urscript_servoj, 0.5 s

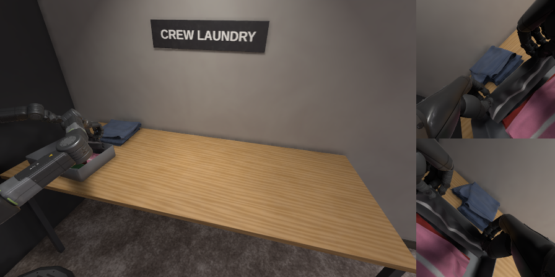R joints 118 19 -96 73 -107 64 -130, 692 -48 146, 10 1 -99, 98 16 10, 0, tips 18 46 121, 20 62 126, 4 59 125, -13 52 122, -27 54 109. L joints 124 30 -106 79 80 -57 47, 691 132 145, 11 -1 -99, -98 15 -11, 0, tips 26 -48 120, 25 -61 127, 4 -47 122, -12 -50 121, -28 -52 109. Torso joints 153. Base. Camera -78 -1000 733, 83 24 -50, 29 -96 2
servoj([2.0672, 0.3388, -1.6834, 1.2744, -1.8635, 1.1120, -2.2617]) # right
rq_move(255) # right
set_thumb([0.018, 0.046, 0.121]) # right
set_index([0.020, 0.062, 0.126]) # right
set_middle([0.004, 0.059, 0.125]) # right
set_ring([-0.013, 0.052, 0.122]) # right
set_little([-0.027, 0.054, 0.109]) # right
servoj([2.1691, 0.5232, -1.8484, 1.3770, 1.3886, -0.9891, 0.8122]) # left
rq_move(255) # left
set_thumb([0.026, -0.048, 0.120]) # left
set_index([0.025, -0.061, 0.127]) # left
set_middle([0.004, -0.047, 0.122]) # left
set_ring([-0.012, -0.050, 0.121]) # left
set_little([-0.028, -0.052, 0.109]) # left
set_torso([0.153])
set_base([0.000, 0.000, 0.0000])

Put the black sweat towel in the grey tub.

servoj([2.0013, 0.3530, -1.7214, 1.3190, -1.9412, 1.0524, -2.1921]) # right
rq_move(254) # right
set_thumb([0.019, 0.069, 0.109]) # right
set_index([0.020, 0.040, 0.117]) # right
set_middle([0.005, 0.049, 0.121]) # right
set_little([-0.027, 0.055, 0.109]) # right
servoj([2.1168, 0.5319, -1.9062, 1.4195, 1.3105, -0.9115, 0.8952]) # left
set_thumb([0.020, -0.071, 0.107]) # left
set_index([0.020, -0.037, 0.117]) # left
set_middle([0.004, -0.046, 0.121]) # left
